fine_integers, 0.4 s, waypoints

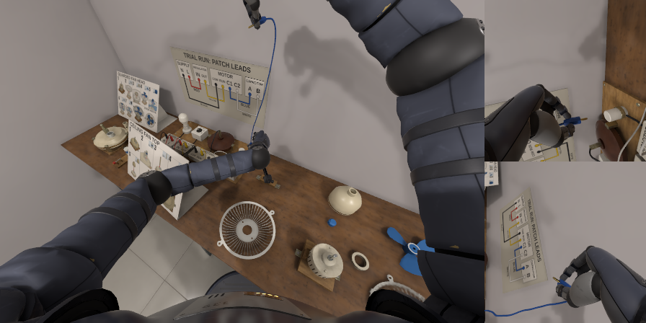R 653 -31 631, 35 -29 -89, 92 32 25, 0, tips 16 36 124, 16 58 126, 7 45 63, -10 43 56, -22 42 51. L 649 -42 211, 65 50 -57, -62 78 -3, 1, tips 15 -34 124, 17 -56 125, 7 -45 63, -10 -42 56, -21 -41 51. Base. Head 0 50. Camera 127 0 712, 64 0 -77, 0 -100 0
65336,-3145,63117,16070,21341,-366,32,1555,3600,12387,1602,5788,12586,685,4475,6332,-1024,4300,5609,-2185,4196,5050,64898,-4164,21066,-7362,20679,3525,144,1541,-3419,12373,1747,-5644,12481,651,-4482,6271,-1037,-4204,5629,-2148,-4135,5137,0,0,0,13,8710

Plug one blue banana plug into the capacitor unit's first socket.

64698,-2919,57788,11347,21564,-2608,0,1692,5201,11792,1853,4156,11927,682,4420,6349,-1059,4248,5578,-2146,4195,5042,64450,-1611,19039,-8183,20531,3460,35,1841,-4919,11873,1896,-4286,11928,650,-4483,6260,-1048,-4266,5557,-2148,-4235,5037,18,0,-3,9,8697
